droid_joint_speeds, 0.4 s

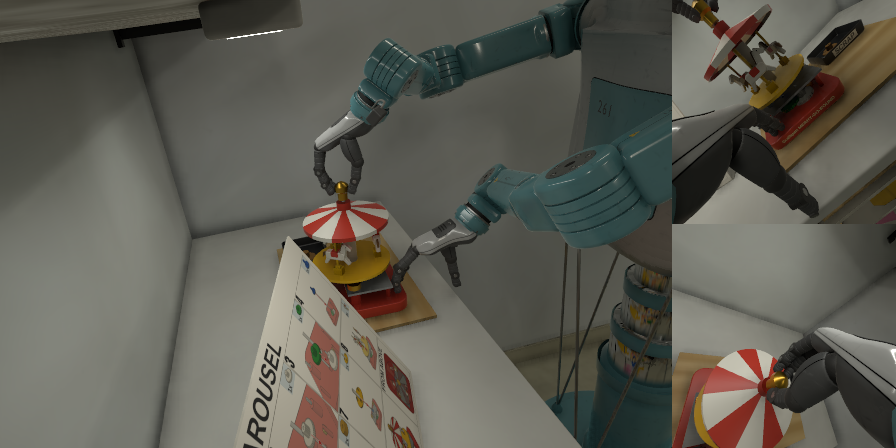R joints 82 12 -71 82 35 -104 87, 584 -79 1042, 1 -1 -100, 86 -50 1, 23, tips 14 27 124, 24 65 126, 6 65 126. L joints 70 3 -109 93 17 -87 110, 447 -39 836, 16 1 -99, -98 -6 -16, 96, tips 15 12 123, 24 -106 124, 7 -107 125. Torso joints 346. Base. Camera 624 678 1338, -3 -90 -44, -99 9 -13

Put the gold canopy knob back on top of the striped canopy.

[-0.07, 0.55, 0.11, 0.26, 0.74, 1.21, -1.99, 0.67, 0.000, -0.008, 0.000, 0.000, 0.013, 0.000, 0.000, 0.009, 0.000, 0.00, 0.00, 0.00, 0.00, 0.00, 0.01, 0.00, 0.00, 0.000, 0.000, 0.000, 0.000, 0.000, 0.000, 0.001, 0.003, 0.000, 0.001, 0.000, 0.000, 0.000]
